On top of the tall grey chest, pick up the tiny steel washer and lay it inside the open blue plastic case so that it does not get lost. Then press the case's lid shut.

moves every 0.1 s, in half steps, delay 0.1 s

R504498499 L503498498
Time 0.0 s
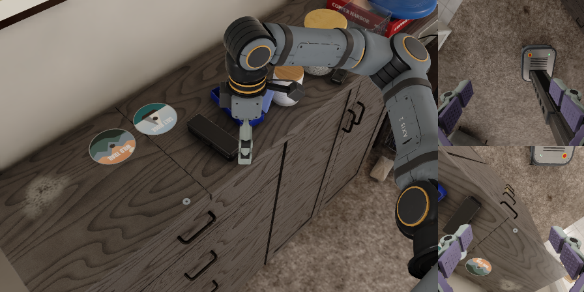C551 R513659384500600500495500400106e586631405 L497660197500600500504500600106e574585177

R502500499498502501500
R495508494491512502500
R482520486477528500500e490516503
R466536476462550497500e490522503
R447550468445574492500
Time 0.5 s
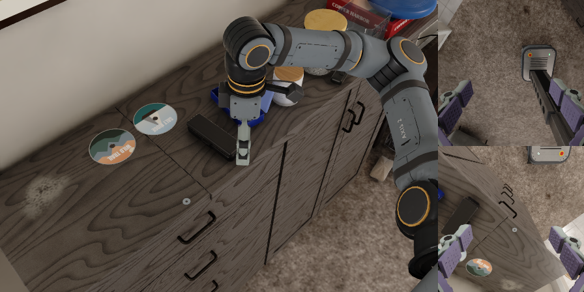C551 R512660383499600496491496401106e585633406 L497659196500600500504500600106e574585177

R432560462430598486500e478552505
R420566464417618476500e470572504
R412572473410630464500e475596504
R409576485406638452500e479590496
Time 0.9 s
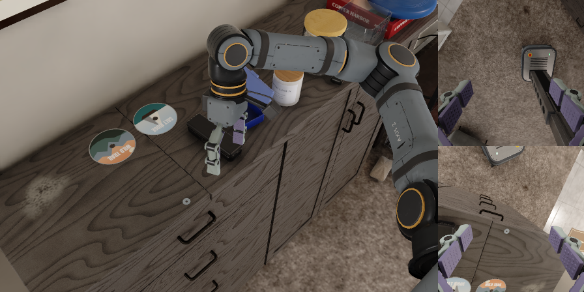C551 R502668378496594465448469420106e582638406 L497659196500600500504500600106e574585177

R413578503406636442500e488586494
R421578516410628438500
R434572529419612439500
R449564532432592446500
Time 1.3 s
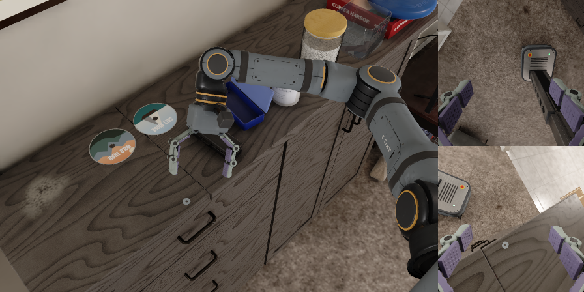C551 R487682378479567429404472502106e580654405 L497659197500600500504500600106e574585177

R464550529449568458500 L503500498
R479532519469542474500
hold
hold
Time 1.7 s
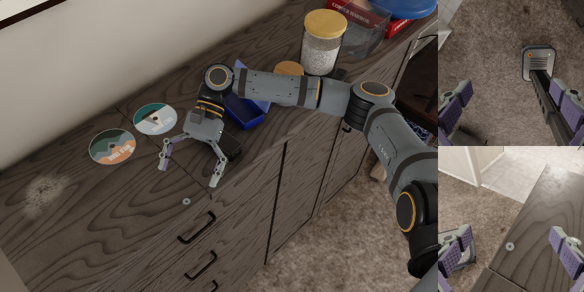C551 R482689382466553422408497539106e580660404 L497659197500600500504500600106e574585177

hold
hold
hold
hold
hold
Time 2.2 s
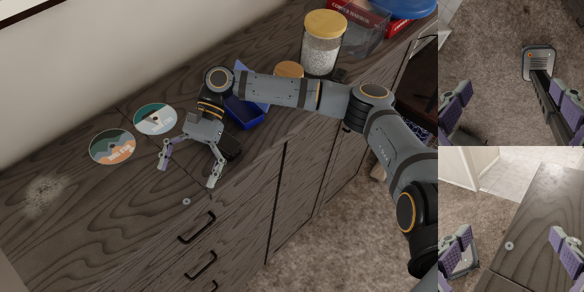C551 R481690383464552423409500542106e580660404 L497660197500600500504500600106e574585177

R508496497
hold
R508494494
R506496495
hold
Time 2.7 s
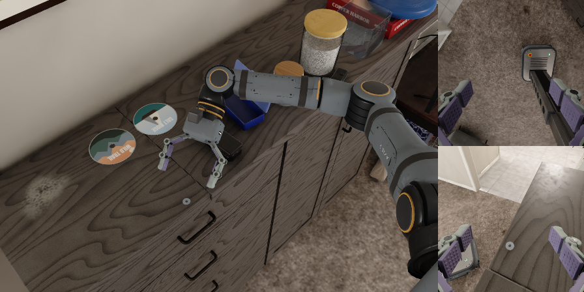C551 R481690382464552422409500542106e580658405 L497660197500600500504500600106e574585177

hold
R504508499500502500460
R504520499500502500460
R504532499500500500460
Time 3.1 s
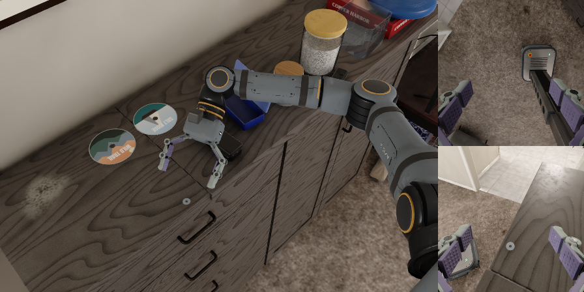C551 R481690382464552423409500542106e581658405 L497660197500600500504500600106e574585177

R506540501500500500500
R506544501500500500460
R504544499500500500460
R504544499500500500460
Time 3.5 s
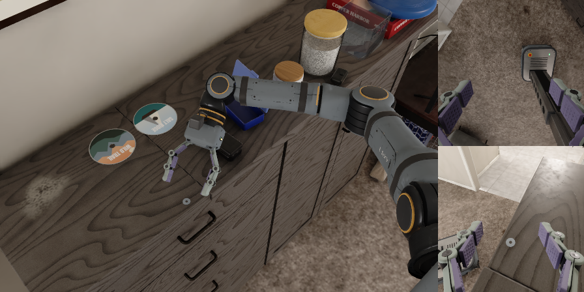C551 R482696383464552423409500542075e580662404 L497660197500600500504500600106e574585177

R504538499500500500466
R506526498
hold
hold
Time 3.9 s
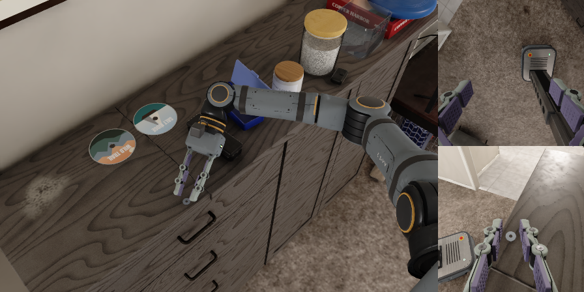C551 R482702383464552422409500542026e580668402 L497660197500600500504500600106e574585177

hold
R503498498
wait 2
R502500499
R502504499
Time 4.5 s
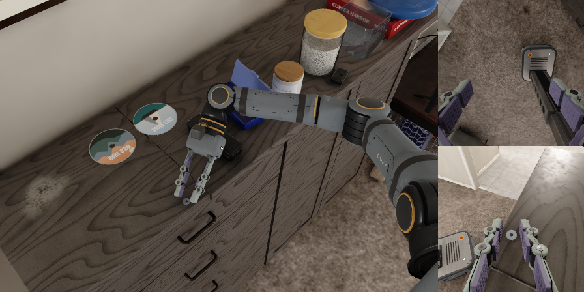C551 R482703383464552422409500542026e580668402 L497660197500600500504500600106e574585177

R502508499
R502510499
R503510498
R503510498
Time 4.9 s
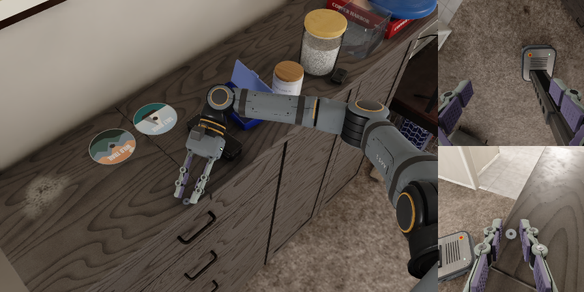C551 R482704383464552422409500542026e580670401 L497660197500600500504500600106e574585177

R503508498
R503506498
R503504498
R503504498
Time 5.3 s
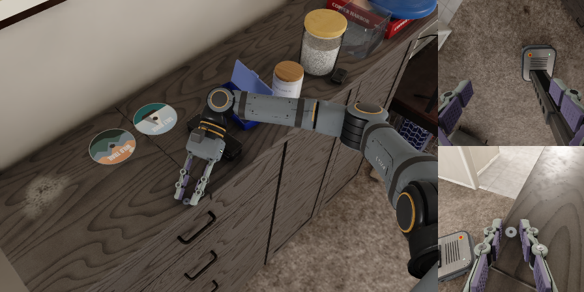C551 R482706383464552422409500543026e579671401 L497660197500600500504500600106e574585177

hold
R503498498
hold
hold
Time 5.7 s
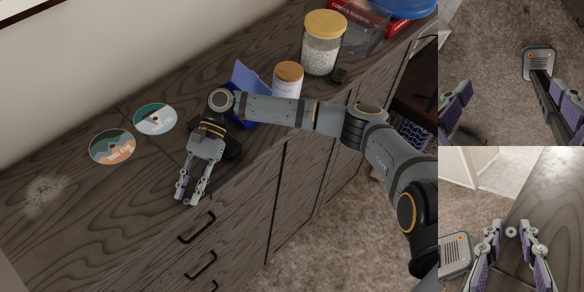C551 R482706383464551422410500543026e579671401 L497660197500600500504500600106e574585177

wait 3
R503498498500500500489
hold
R503500498
hold
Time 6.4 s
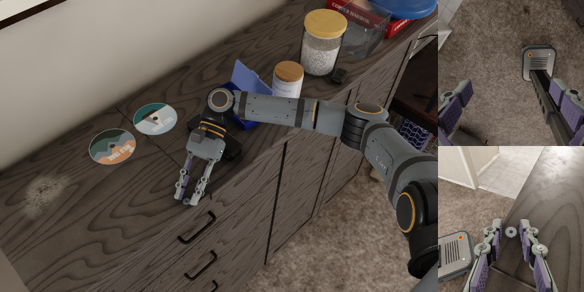C551 R482706383464552422410500543026e580671401 L497660197500600500504500600106e574585177

hold
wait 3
R504498499
R504494499
R503484500
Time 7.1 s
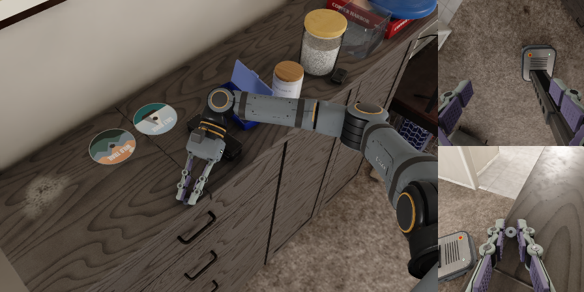C551 R482706383464551422410500543017e579671401 L497660197500600500504500600106e574585177

R502466499
R503446498
R503422498
R505412496
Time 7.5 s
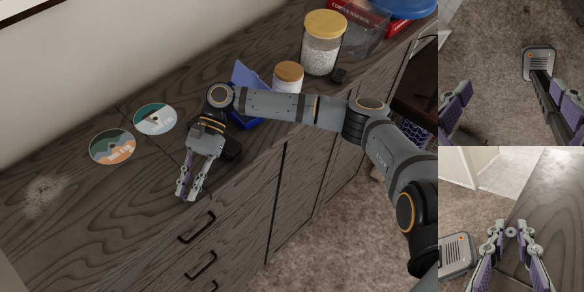C551 R481701383464552422410500543017e580668402 L496660197500600500504500600106e574585177

R503412498
R503428498
R503454498500500500500
hold
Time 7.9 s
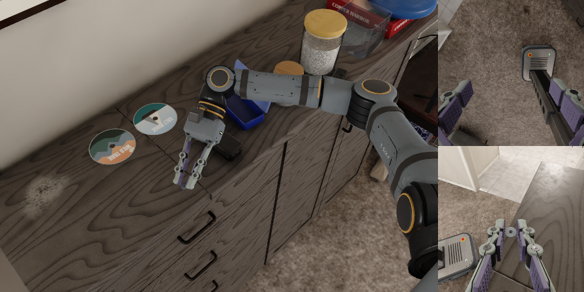C551 R481689383464552423410500543017e581658405 L497660197500600500504500600106e574585177

hold
hold
hold
R504496499505500496500
R507494502509502493500
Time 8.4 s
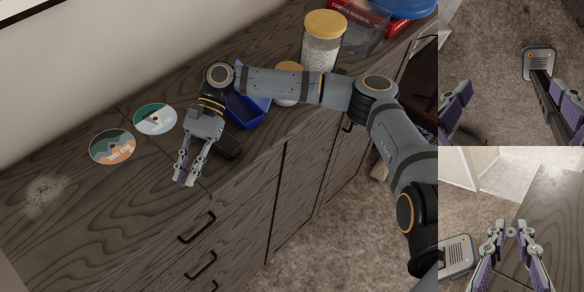C551 R481687383464552423409501543017e581655405 L497660197500600500504500600106e574585177

R510490510517502486500
R516490523524504481500
R527490550530504476500
R539490579536506471500
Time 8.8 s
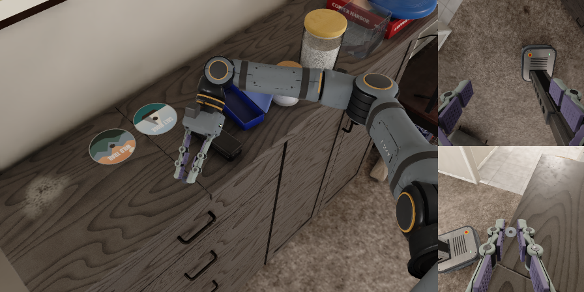C551 R482686385467561428410503544017e580654405 L497660197500600500504500600106e574585177

R551492610542508467500
R561496632549510462500
R568498645552512459500
R571500648553516461500
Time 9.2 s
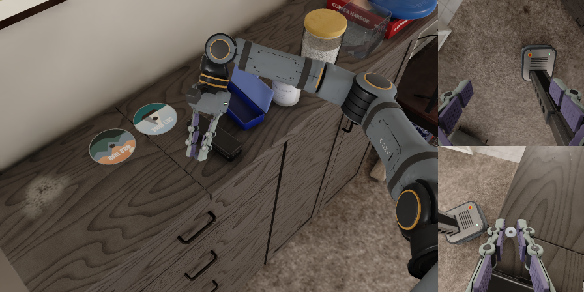C551 R489685402476580445413508549017e578654405 L497660197500600500504500600106e574585177

R572502649551518465500
R573502651546520471500
R575504653539520479500
R576506654534520486500
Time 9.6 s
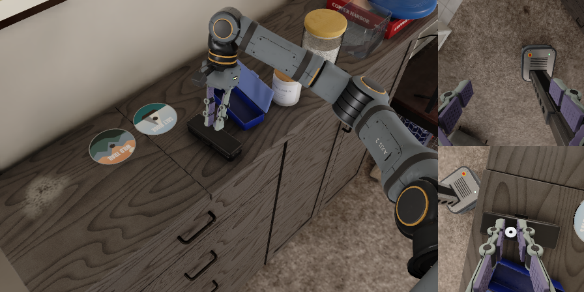C551 R499686425487594469420509559017e575656404 L496660197500600500504500600106e574585177

R575512650528518490500
R569518639525518493500
R554524607522516495500
R537528573520514497500
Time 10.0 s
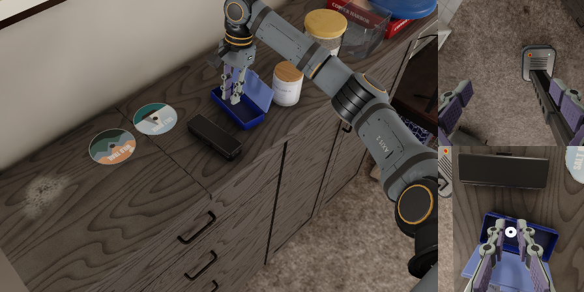C551 R510688448489598483427504568017e574654405 L497659197500600500504500600106e574585177

R523522538516510498500
R512512516510506500500
hold
R504498499
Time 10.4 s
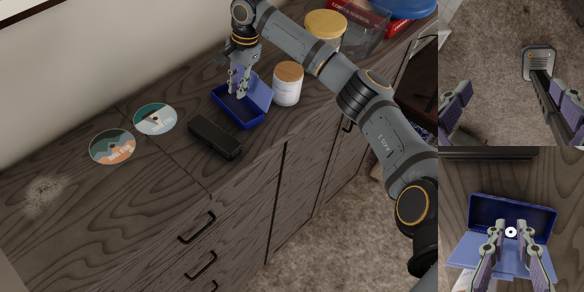C551 R513691455490599491430499572017e576652405 L497659197500600500504500600106e574585177

hold
hold
R503512498
R502528496
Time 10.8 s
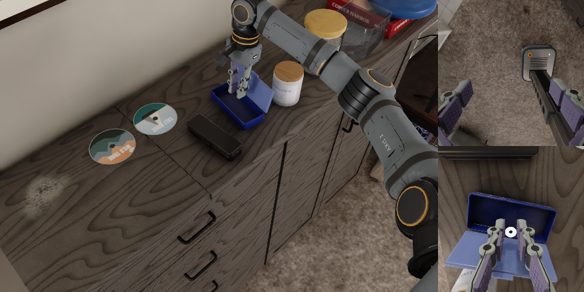C551 R513691456490599492430499572017e577652405 L497660197500600500504500600106e574585177

R503546495
R502556496
R505552496
R504540499
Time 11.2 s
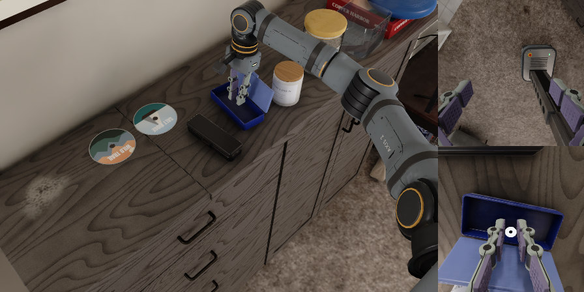C551 R513698455490599492430499572017e578651405 L497659197500600500504500600106e574585177

R506528501
R506518501
hold
hold
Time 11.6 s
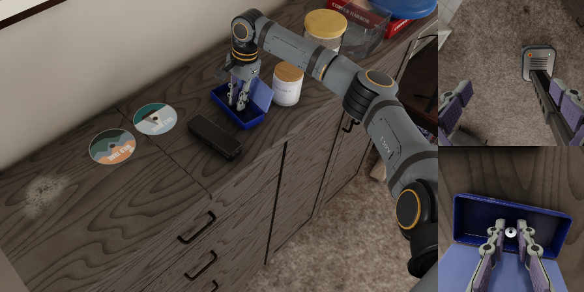C551 R513703456490599492430499572017e579652405 L497659197500600500504500600106e574585177

R503502498
hold
hold
hold
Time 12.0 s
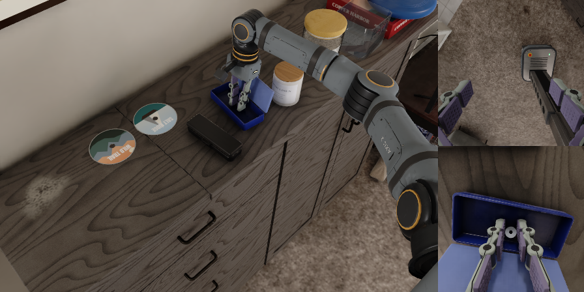C551 R513704456490599492430499572017e579652405 L497660197500600500504500600106e574585177

R502500496500500500506
hold
hold
hold
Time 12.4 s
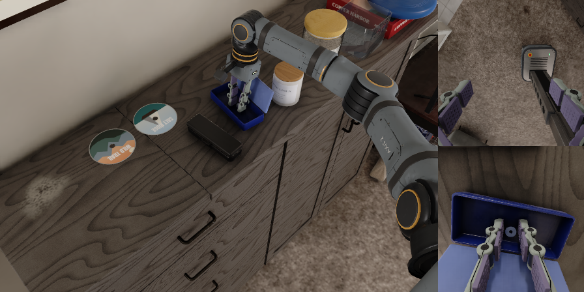C551 R513704456490599492430499572024e579653405 L497660197500600500504500600106e574585177

R505494496
R505486496
R505472496
R502450496
